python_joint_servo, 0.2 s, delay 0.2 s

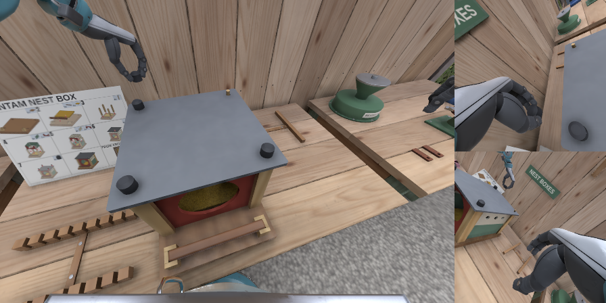R joints 69 113 -40 118 133 -59 -26, 356 -396 369, 21 15 -97, 79 55 26, 65, tips 15 7 124, 23 87 125, 6 87 125. L joints 114 46 -86 75 97 -72 1, 604 267 348, 1 -1 -100, -88 48 -1, 21, tips 15 -29 124, 24 -64 125, 7 -65 125. Torso joints 326. Base. Head 0 48. Camera 140 0 530, 67 0 -74, 0 -100 0
right.servo_j([1.213, 1.980, -0.696, 2.054, 2.316, -1.027, -0.448])
right.gripper.move(0.065)
right.move_thumb(0.015, 0.007, 0.124)
right.move_index(0.023, 0.087, 0.125)
right.move_middle(0.006, 0.087, 0.125)
left.servo_j([1.995, 0.805, -1.509, 1.300, 1.697, -1.249, 0.021])
left.gripper.move(0.021)
left.move_thumb(0.015, -0.029, 0.124)
left.move_index(0.024, -0.064, 0.125)
left.move_middle(0.007, -0.065, 0.125)
torso.move(0.326)
base.move(0.000, 0.000, 0.000)
head.move(0.001, 0.838)

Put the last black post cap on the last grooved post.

right.servo_j([1.212, 1.980, -0.704, 2.056, 2.315, -1.021, -0.451])
right.gripper.move(0.064)
right.move_middle(0.006, 0.086, 0.125)
left.servo_j([2.011, 0.615, -1.535, 1.310, 1.647, -1.221, 0.222])
left.gripper.move(0.006)
left.move_thumb(0.017, -0.039, 0.122)
left.move_index(0.023, -0.061, 0.124)
left.move_middle(0.006, -0.060, 0.124)
torso.move(0.328)
